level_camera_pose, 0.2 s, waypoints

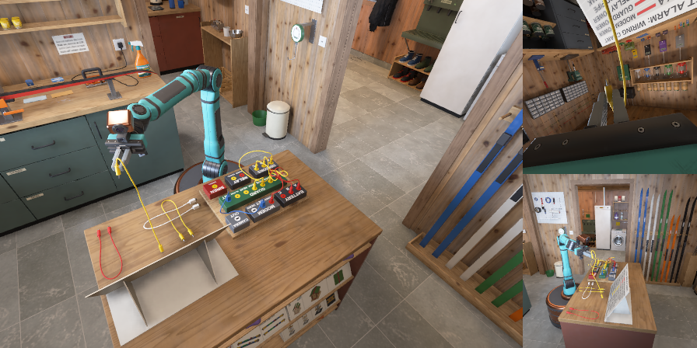R -409 569 639, 4 15 -99, 100 0 4, 12. Base. Camera 979, 3 67 74, 100 -4 0
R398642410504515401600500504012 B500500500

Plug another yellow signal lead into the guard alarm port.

R398643409504515401600500504000
